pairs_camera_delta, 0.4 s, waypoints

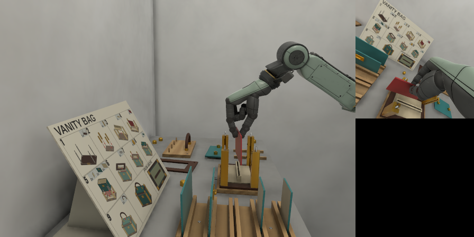R 184 41 820, -5 98 19, -95 -10 29, 0, tips 20 49 148, 23 66 150, 8 54 76, -13 52 67. Base. Camera 373, -1 -98 -18

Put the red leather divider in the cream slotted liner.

position x=+16 y=+25 z=+73 rotation rx=+0.7 ry=+0.0 rz=+0.9 thumb thumb_x=+2 thumb_y=+13 thumb_z=-4 index index_x=+2 index_y=-13 index_z=-5 middle middle_x=+0 middle_y=+0 middle_z=+0 ring ring_x=+0 ring_y=+0 ring_z=+0 | base forward=+0 left=+0 turn_left=+0.0
